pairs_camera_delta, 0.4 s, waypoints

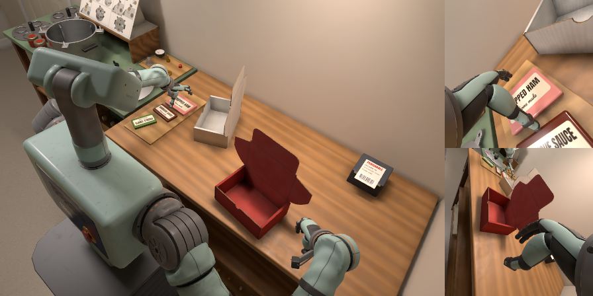R 216 251 877, -4 60 80, -4 -80 60, 43, tips 12 11 104, 18 67 106, 3 67 105. L -197 -211 1472, -7 69 72, -68 50 -55, 81, tips 12 8 104, 18 -110 90, 4 -110 91. Base. Camera 1005, 4 -67 -75

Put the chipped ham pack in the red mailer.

R: position x=+0 y=-1 z=+0 rotation rx=+0.0 ry=-0.9 rz=-0.2 grip=+1 thumb thumb_x=+0 thumb_y=+0 thumb_z=+0 middle middle_x=+0 middle_y=+0 middle_z=+0 | L: position x=+4 y=+1 z=+7 rotation rx=+0.3 ry=+0.0 rz=-0.3 thumb thumb_x=+0 thumb_y=+0 thumb_z=+0 index index_x=+0 index_y=+0 index_z=+0 middle middle_x=+0 middle_y=+0 middle_z=+0 | base forward=+0 left=+1 turn_left=+0.0
